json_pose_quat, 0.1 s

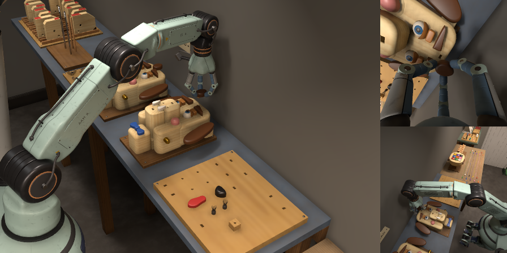R 582 239 141, 0 0 -100, 99 14 0, 29, tips 0 -23 146, 20 11 146, -19 11 146. Base. Camera -16 -933 957, 35 73 -59, 91 -42 2
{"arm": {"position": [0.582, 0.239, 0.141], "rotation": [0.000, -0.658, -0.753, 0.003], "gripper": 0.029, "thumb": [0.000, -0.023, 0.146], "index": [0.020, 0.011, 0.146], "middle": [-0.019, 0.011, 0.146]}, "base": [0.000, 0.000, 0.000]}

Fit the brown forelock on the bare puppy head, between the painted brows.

{"arm": {"position": [0.582, 0.239, 0.138], "rotation": [0.003, -0.656, -0.755, 0.002], "gripper": 0.015, "thumb": [0.000, -0.010, 0.140], "index": [0.002, 0.001, 0.137], "middle": [-0.002, 0.001, 0.137]}}
